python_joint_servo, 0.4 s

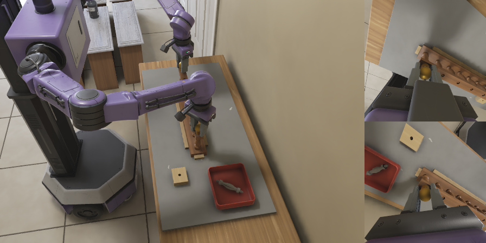R joints 107 51 66 84 72 96 131, 568 -315 141, 0 0 -100, -77 64 0, 28. L joints 109 17 66 85 85 88 -118, 522 32 140, 0 0 -100, 44 -90 0, 28. Torso joints 638. Base. Camera 487 -1022 988, 2 66 -75, 100 -3 0
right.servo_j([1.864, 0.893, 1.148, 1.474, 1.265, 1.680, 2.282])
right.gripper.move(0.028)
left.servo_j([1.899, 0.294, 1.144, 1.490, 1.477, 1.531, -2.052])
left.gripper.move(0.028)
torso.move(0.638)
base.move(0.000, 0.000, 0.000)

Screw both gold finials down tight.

right.servo_j([1.893, 0.886, 1.108, 1.476, 1.294, 1.660, 1.670])
right.gripper.move(0.046)
left.servo_j([1.892, 0.303, 1.158, 1.500, 1.455, 1.536, -1.433])
left.gripper.move(0.046)
